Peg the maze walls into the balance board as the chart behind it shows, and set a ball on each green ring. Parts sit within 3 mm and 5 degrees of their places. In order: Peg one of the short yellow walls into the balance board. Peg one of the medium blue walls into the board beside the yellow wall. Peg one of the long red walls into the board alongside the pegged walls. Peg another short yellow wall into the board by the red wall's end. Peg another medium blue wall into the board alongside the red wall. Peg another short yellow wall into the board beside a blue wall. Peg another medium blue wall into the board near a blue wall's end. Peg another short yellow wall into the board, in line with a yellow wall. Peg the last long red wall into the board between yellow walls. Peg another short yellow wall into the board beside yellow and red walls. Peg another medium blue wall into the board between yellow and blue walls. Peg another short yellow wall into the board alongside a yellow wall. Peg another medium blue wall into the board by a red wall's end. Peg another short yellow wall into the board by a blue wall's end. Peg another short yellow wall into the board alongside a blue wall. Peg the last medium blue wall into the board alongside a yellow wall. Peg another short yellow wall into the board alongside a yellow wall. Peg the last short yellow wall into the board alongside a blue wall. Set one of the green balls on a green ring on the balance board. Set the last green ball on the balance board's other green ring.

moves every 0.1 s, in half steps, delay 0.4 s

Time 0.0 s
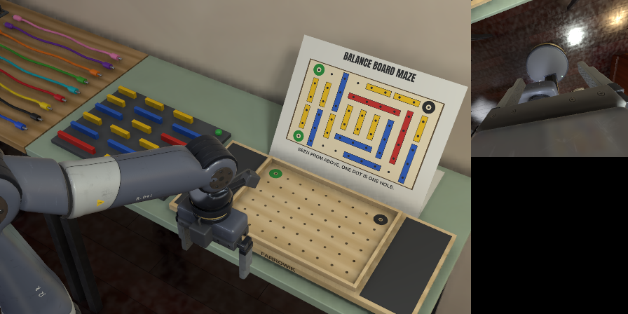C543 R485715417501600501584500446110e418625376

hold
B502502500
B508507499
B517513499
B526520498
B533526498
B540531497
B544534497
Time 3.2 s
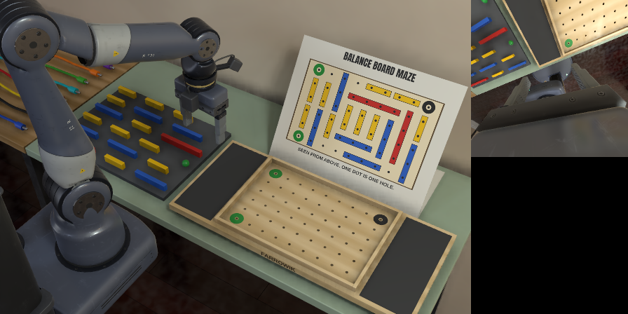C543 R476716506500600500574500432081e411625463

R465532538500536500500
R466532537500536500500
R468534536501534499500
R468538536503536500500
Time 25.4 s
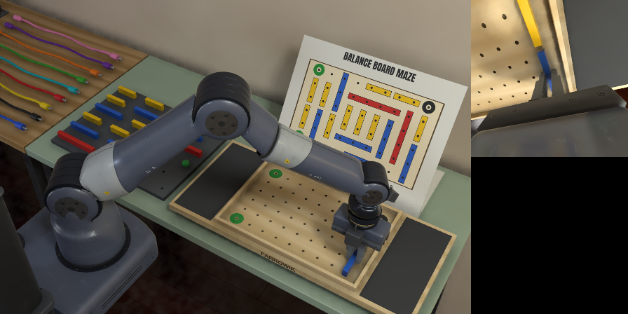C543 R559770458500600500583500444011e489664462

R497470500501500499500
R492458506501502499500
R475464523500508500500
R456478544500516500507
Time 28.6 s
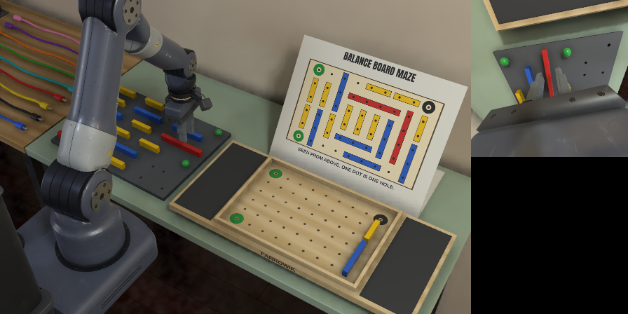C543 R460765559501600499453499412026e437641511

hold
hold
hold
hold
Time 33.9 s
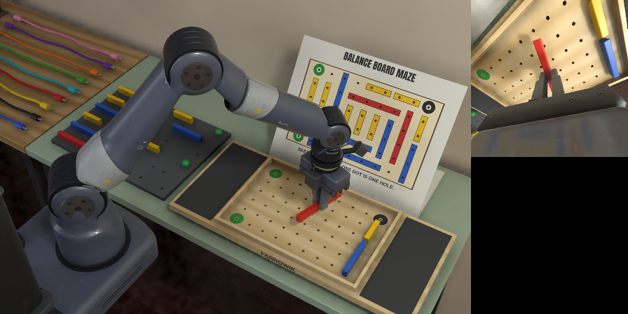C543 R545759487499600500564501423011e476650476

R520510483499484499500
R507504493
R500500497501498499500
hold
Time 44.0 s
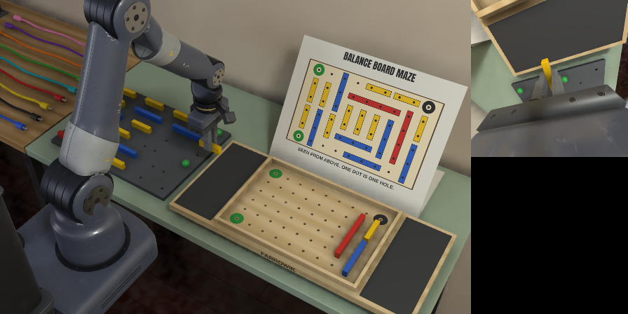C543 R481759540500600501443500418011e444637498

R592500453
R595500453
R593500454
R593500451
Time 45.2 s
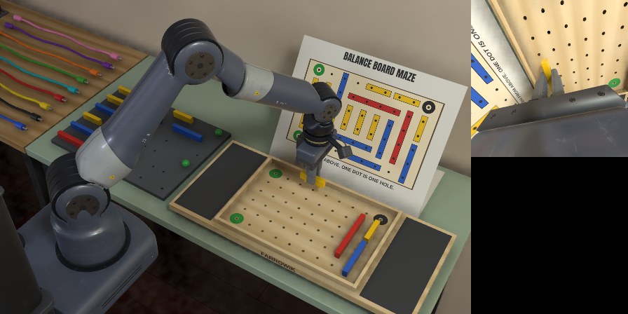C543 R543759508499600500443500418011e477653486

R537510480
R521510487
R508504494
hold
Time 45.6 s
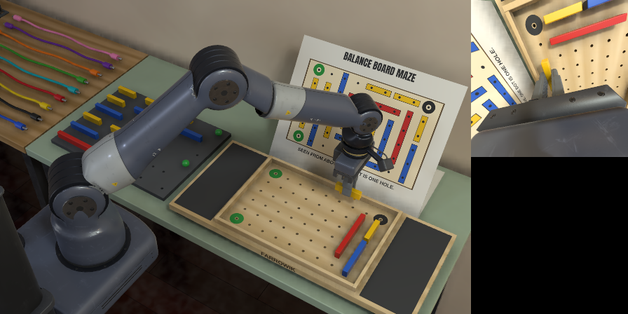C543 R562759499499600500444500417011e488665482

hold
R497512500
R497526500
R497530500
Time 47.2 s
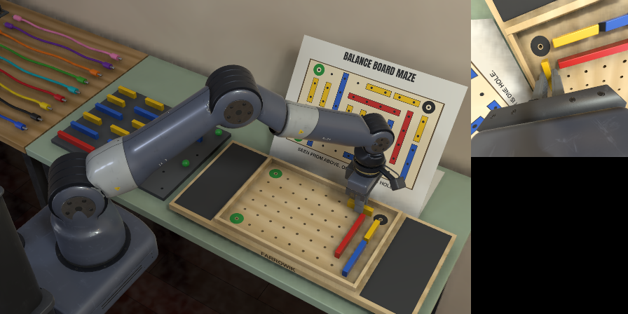C543 R568770496500600500443500417012e494674481

R487454507
R466466523
R445482538500500500507
R430490551
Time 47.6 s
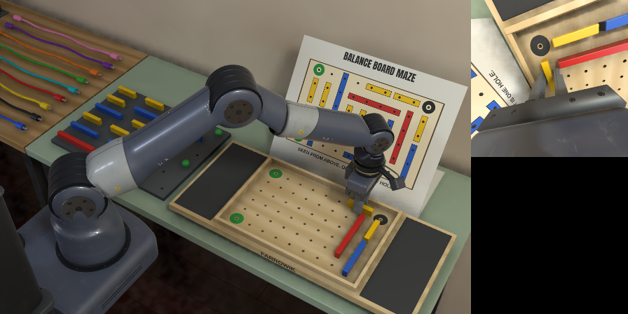C543 R568770496500600500444500417019e494674481

R420496558
R414498561
R410498563
R411498561
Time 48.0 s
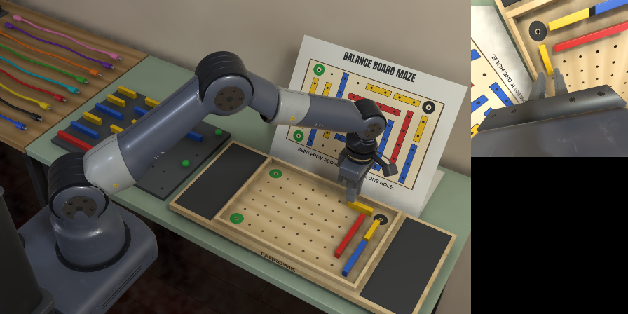C543 R562762500500600500444500417022e488666483

R413498563
R411498564
R411498564
R414498561
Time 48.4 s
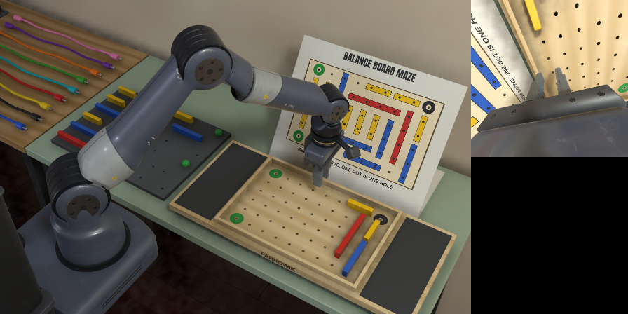C543 R546762512500600500443500418026e478656489

R413498563500502500500
R411498564
R413500563
R411500561
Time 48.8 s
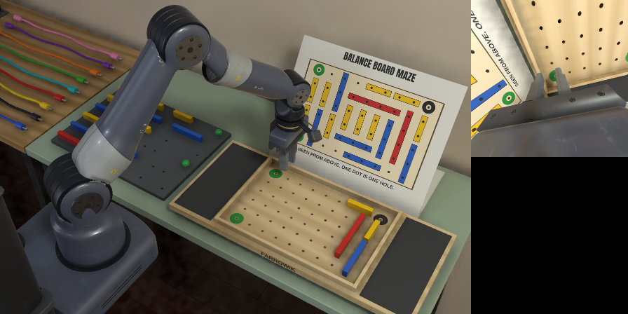C543 R524762528501600500443500418026e468649496

R411498561
R415498563
R413500563
R411500564
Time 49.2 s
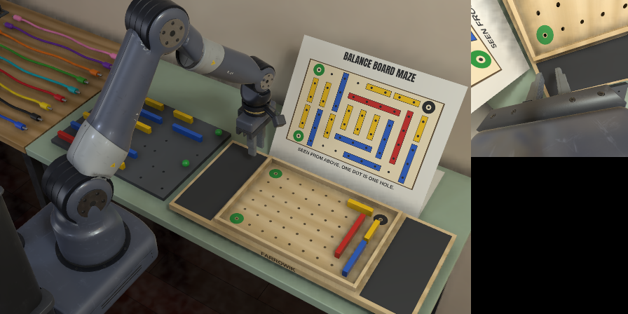C543 R507762541501600500443500418026e458646502

R413500563
R414504561
R421512557
R438520546500502500500
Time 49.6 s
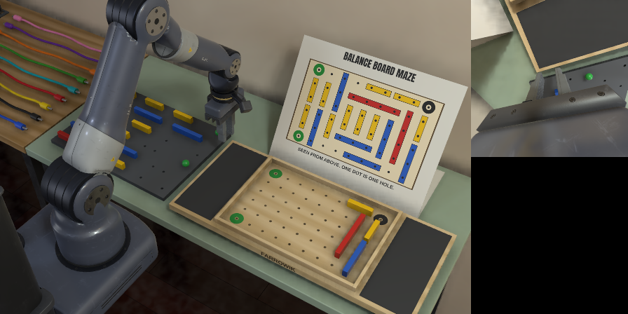C543 R485762557501600500443500418026e448644509

R456526530
R475528517501500501500
R489520506
R497508500
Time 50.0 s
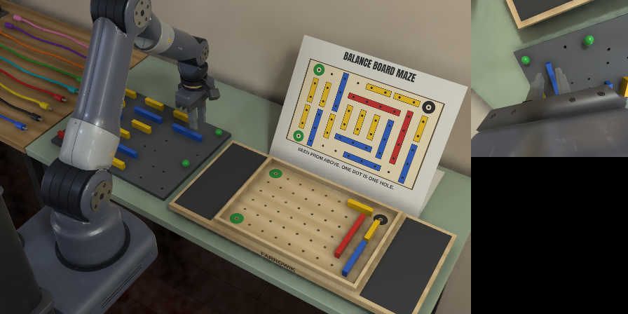C543 R467763570500600500443500418026e440646517

hold
hold
hold
hold
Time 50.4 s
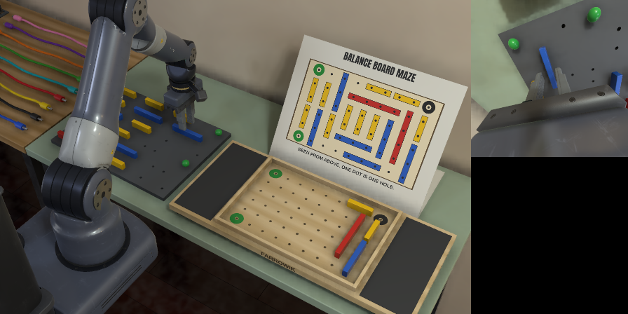C543 R460769575500600500442500418026e438649522

R503498497
hold
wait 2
R500514497
R500530497
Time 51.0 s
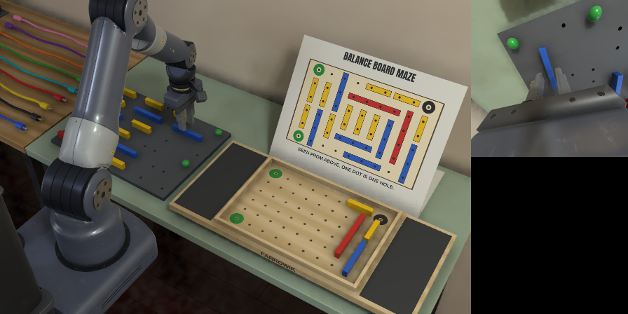C543 R460769575500600500442500418026e438649522

R499532499
R499526499
R500514497
hold
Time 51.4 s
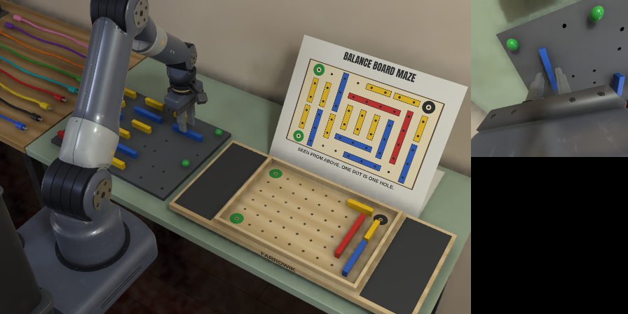C543 R460771575500600500442500418026e438650522

hold
R501496499500500500474
hold
R499498499
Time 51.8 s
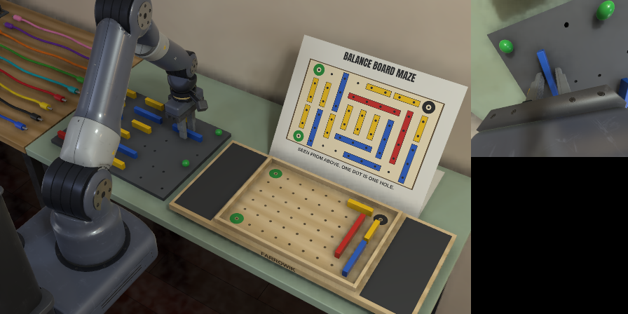C543 R460776575500600500442500418026e440653525

hold
hold
hold
hold
hold
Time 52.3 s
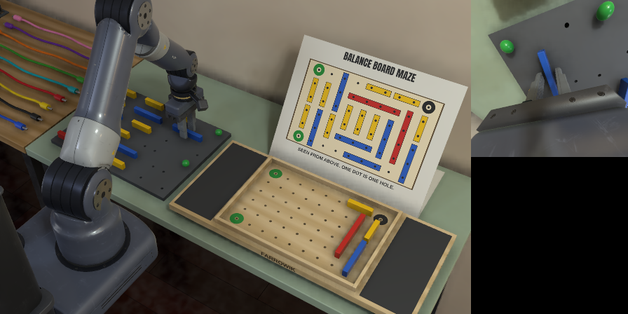C543 R460776575500600500442500418026e440653525

R501496499
R501482499
R501464496500498500500
R507450490500492500500
R515442482500484500500
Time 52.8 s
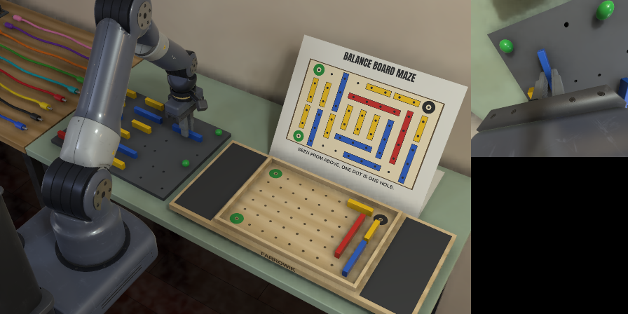C543 R460776575500600500442500418011e439653525

R532442462500476500500
R551450440500470500500
R563470428500466500500
R572486419500466500500
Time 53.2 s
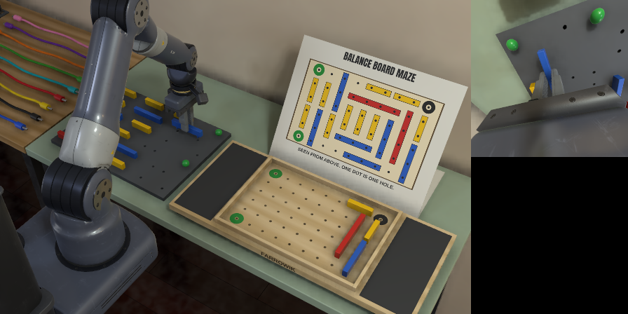C543 R461769575500600500444500417011e438649522

R575496416499466501500
R575500416499466501500
R575500416500466500500
R572498416500466500500
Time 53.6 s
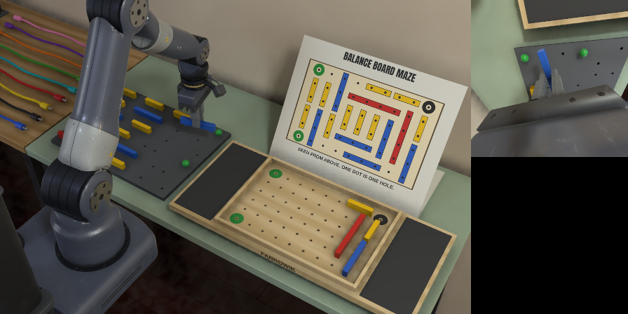C543 R469760565500600500461500408011e441642511

R572498416500464500500
R572500419499464499500
R573500418499466499500
R575500416500466500500
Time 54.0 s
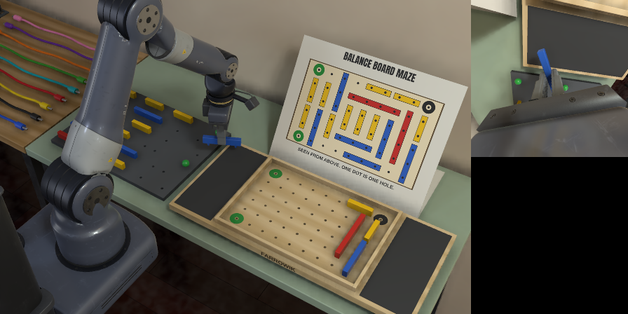C543 R488759545500600500489500401011e448640502

R573498418500466500500
R572498419500466500500
R573500418500464500500
R575500416500464500500
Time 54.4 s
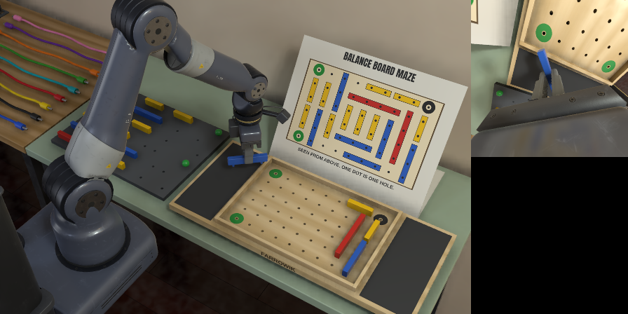C543 R502759529500600500513500401011e456640493

R575500416499464499500
R573500418500466497500
R572498419500466500500
R572498419500466500500
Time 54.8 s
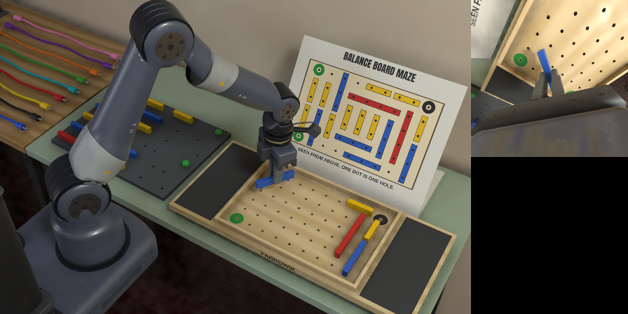C543 R520759509499600500541501409011e464643485

R562502432500466500500
R551506443499466499500
R534510460499472499500
R521510476501480499500
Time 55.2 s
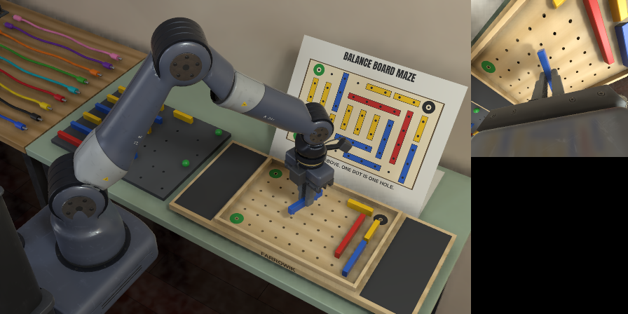C543 R535759492500600500561500420011e473647477

R510506487
hold
R497498500499500499500
hold
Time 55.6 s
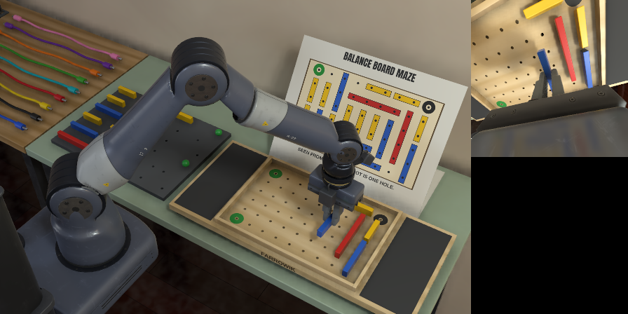C543 R548760477500600500580500440011e480653471

hold
hold
hold
R499500501
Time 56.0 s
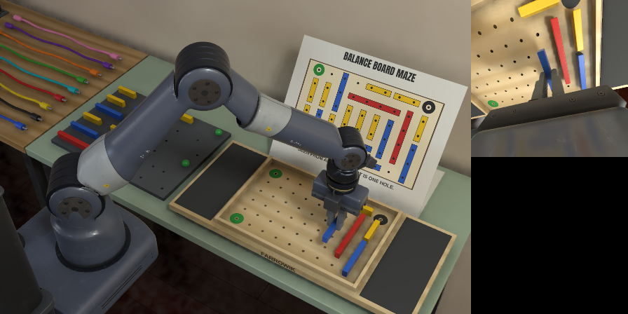C543 R550761476500600500583500444011e481654470

R497500503
hold
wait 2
R497512500
R497526500
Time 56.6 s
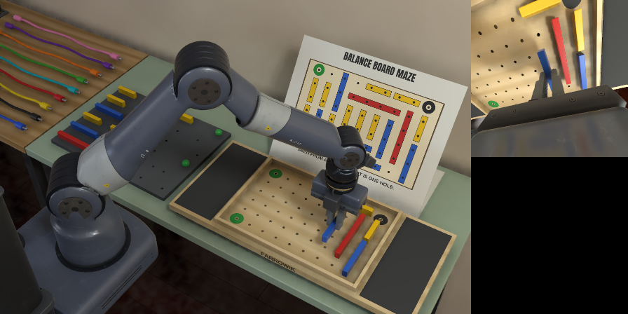C543 R549761476500600500583500444011e481654470

R500530500
R500524500
R497522500
R497518500
R500512500
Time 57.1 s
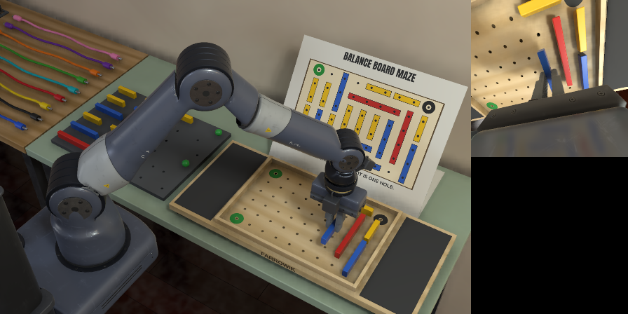C543 R549764476500600500583500444011e482655471

hold
hold
R500500500
hold
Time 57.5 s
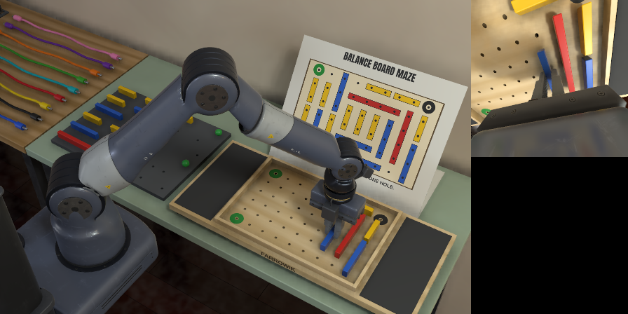C543 R549769476500600500583500444011e484658471

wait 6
R500498500500500500510
R500498500500500500508
R497500500
hold
R499494499
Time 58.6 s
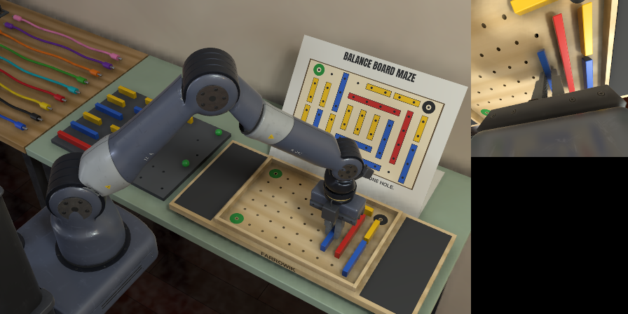C543 R549770476500600500583500444011e484658471

R500474500
R496460504500502500500
R480464523500508500500
R463476543500514500507
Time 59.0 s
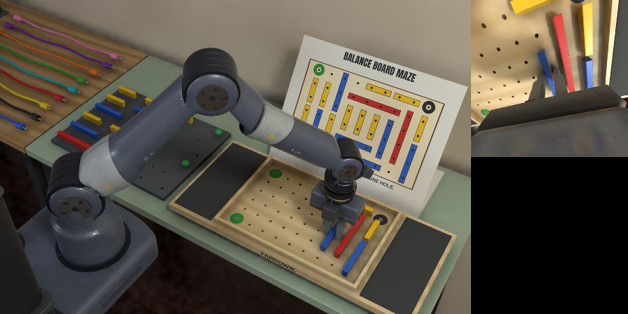C543 R549770476500600500583500444019e484658471

R449486562500522500500
R438494574500530500500
R433498582500532500500
R430498585500532500500
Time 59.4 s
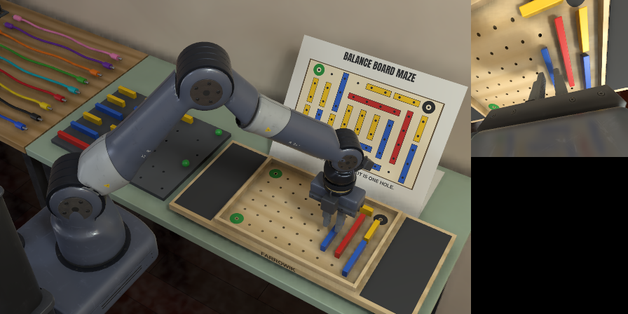C543 R548763478500600500581500441019e481654472

R428500587500532500500
R430500585500532500500
R431498587500532500500
R433498585500530500500
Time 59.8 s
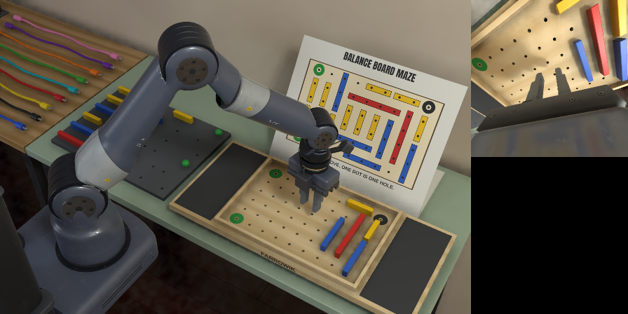C543 R535762494500600500568500426026e473648479

R430500585501532501500
R428500587501532501500
R428498587500532500500
R433498585500532500500
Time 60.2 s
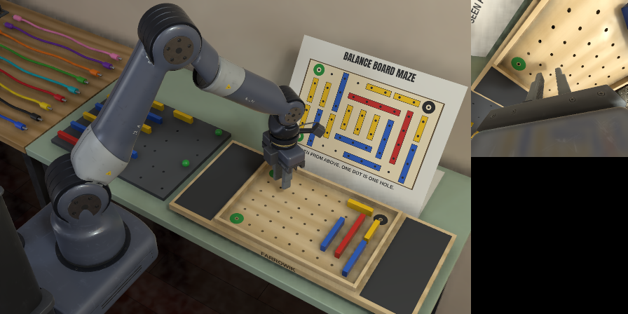C543 R520762513501600499548499412026e465644488

R431500587501532499500
R430500585503532500500
R430498585501534501500
R433498585500532500500
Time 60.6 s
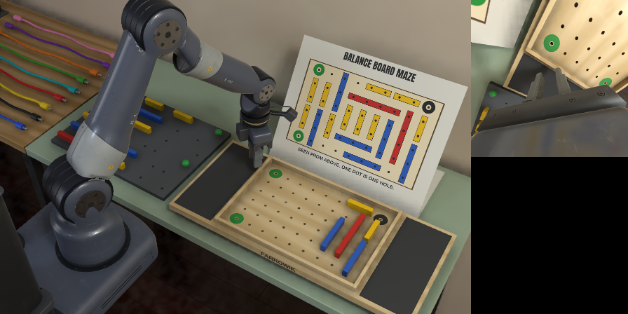C543 R505762532500600499526499403026e457643497

R431500587500532500500
R433500585501532501500
R431500587501532501500
R431500584501532499500
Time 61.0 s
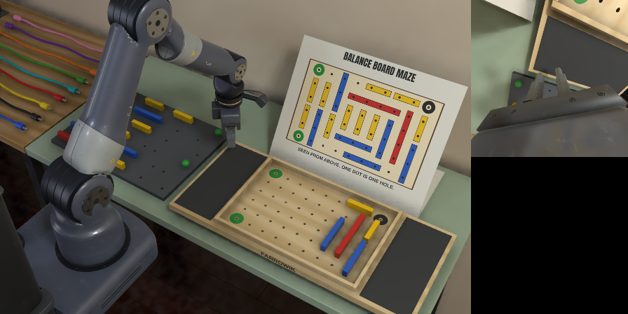C543 R489762552500600500501500400026e450644507

R431502584501532499500
R435508582501532499500
R445516570501532501500
R458524551501532501500
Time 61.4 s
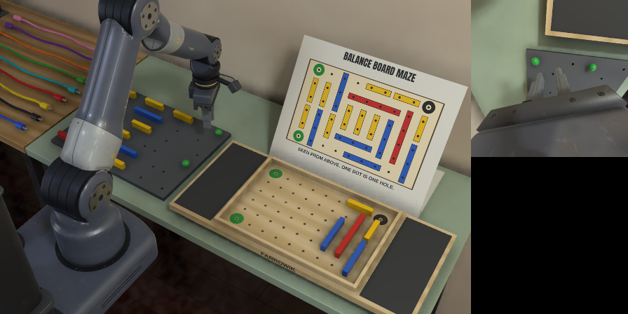C543 R474762571500600499477499403026e443647517

R473526530500526500500
R486524514501516499500
R496514504503508500500
hold
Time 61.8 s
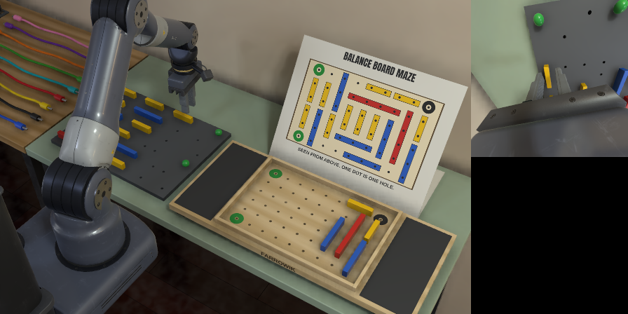C543 R460764589500600500454500411026e437653527

hold
hold
hold
hold
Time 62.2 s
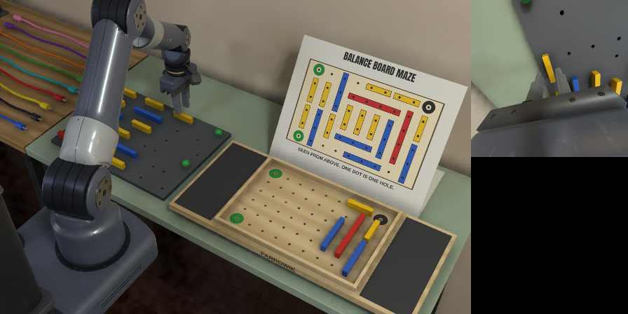C543 R456769594500600500442500418026e436658531

R501498496
hold
R501498496
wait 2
R500500497
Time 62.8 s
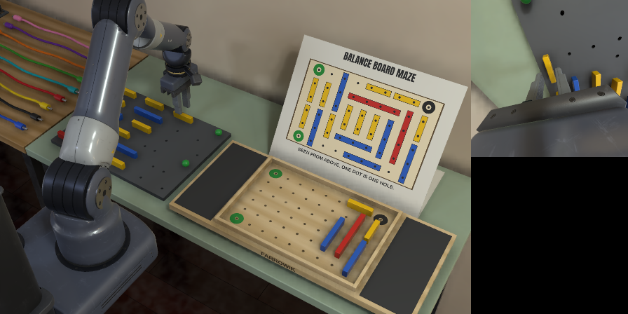C543 R456769594500600500442500418026e436657531

R500514497
R497530497
R497532497
R500524497
R501512499
